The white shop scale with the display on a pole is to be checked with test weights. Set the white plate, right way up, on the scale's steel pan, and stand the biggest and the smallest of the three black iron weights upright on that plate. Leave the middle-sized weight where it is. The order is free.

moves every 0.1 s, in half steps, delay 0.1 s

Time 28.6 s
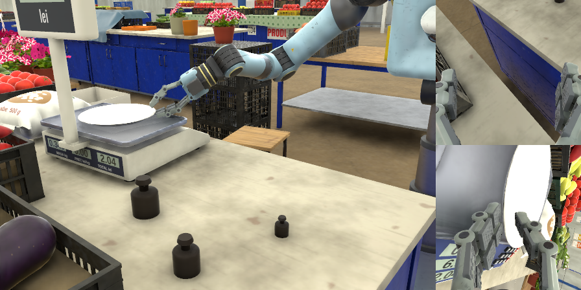C520 R459568512415551490449414493017e550552585 L606550362415547476484520597104e706566418

R552436502499500497500
R555440480497498491500
R553456452494496481535
R553484429490494474500
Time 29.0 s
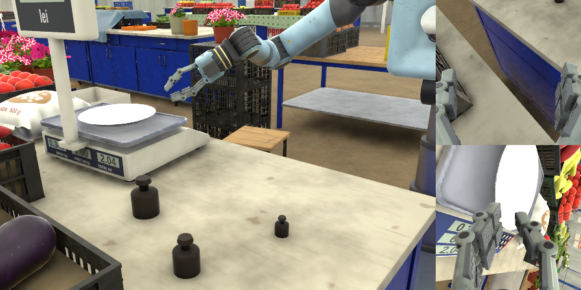C520 R471557509417555488446416494017e546548586 L606549362415547476484520597104e706566418

R552508412488492471500
R554520406488492471500
R554520406488492471500
R553520408489492469500
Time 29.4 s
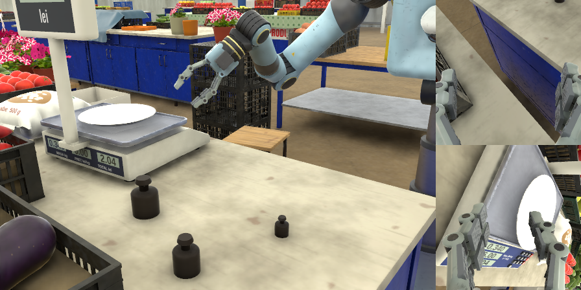C520 R482558490432570478429430497052e551563560 L606550362415547476484520597104e706566418

R553520408487492468500
R553520408487492470500
R553520410487492470500
R554520410489492469500
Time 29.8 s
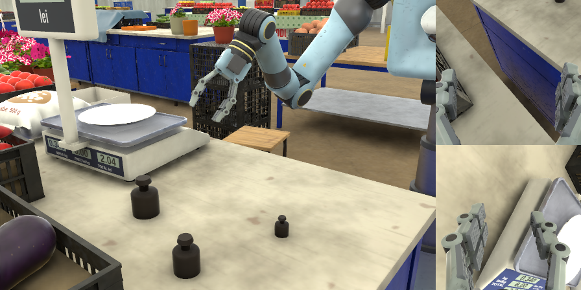C520 R494563470451581467415447498052e557568538 L606550362415547476484520597104e706566418

R555520409489490469500
R555518409487490470500
R553518410487492470500
R553518410487492470500
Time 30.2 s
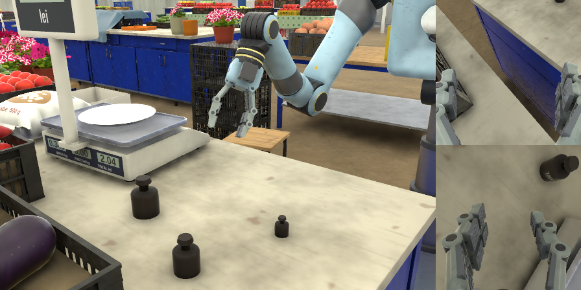C520 R506567449473586457405468496052e562567521 L606550362415547476484520597104e706566418

R553518410487492470500
R554522412487492470500
R551528414488492473500
R541540425490492478500
